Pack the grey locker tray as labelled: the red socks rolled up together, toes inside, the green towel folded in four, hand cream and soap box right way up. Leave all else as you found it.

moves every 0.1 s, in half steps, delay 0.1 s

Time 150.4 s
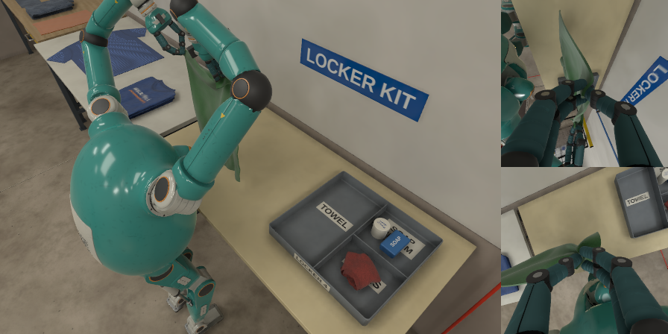C547 R472634473526594522540510409000t500488645i512501646m488502646e497603403 L436633517553584488567467566000t500505645i512496646m488498646e351632541

hold
hold
hold
hold
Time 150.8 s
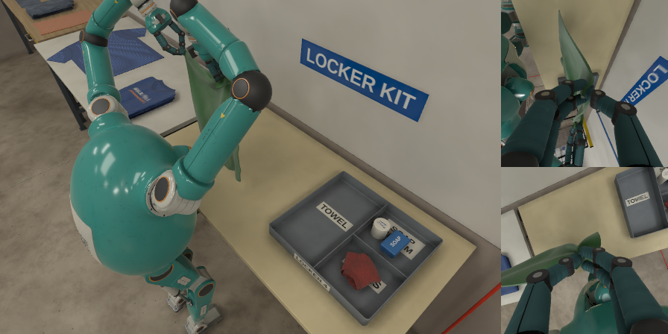C547 R472634473526594522540510409000t500488645i512501646m488502646e497603403 L436633517553584488567467566000t500505645i512496646m488498646e351632541

hold
hold
hold
R516524513503500497500 L516522513501498499500
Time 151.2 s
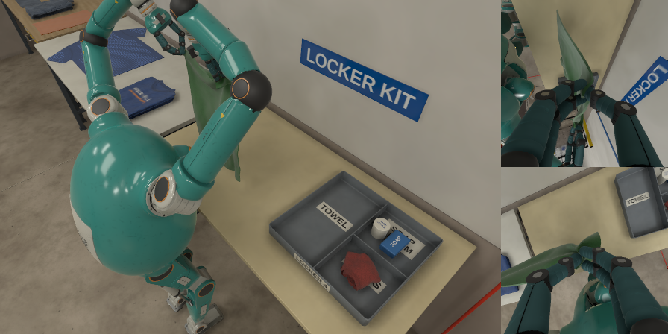C547 R472634473526594522540510409000t500488645i512501646m488502646e497603403 L436633517553584488567467566000t500505645i512496646m488498646e351632541

R534548528503500494500 L534548528504498496500
R552564544504500493500 L551564542504498493500
R561568552507500493500 L562568551506498492500
R568566556507500493500 L568566556506498492500
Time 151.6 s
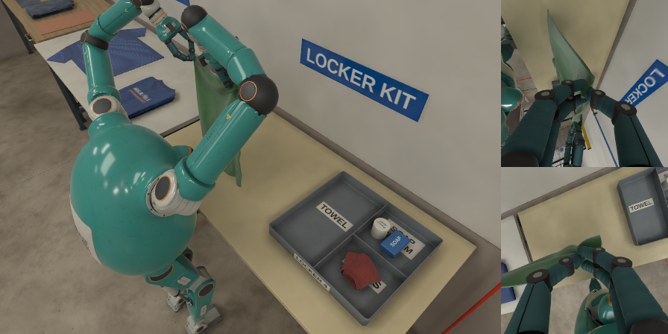C547 R480644480530592524541511409000t500488645i512501646m488502646e501607404 L444643524556583491565463566000t500505645i512496646m488498646e350635543

R571562559507500493500 L572562558506498492500
R574560562507500493500 L574558559504498493500
R572560561506500494500e520536523 L572560561506496494500
R571564559506500494500e518536521 L571564559504496493500
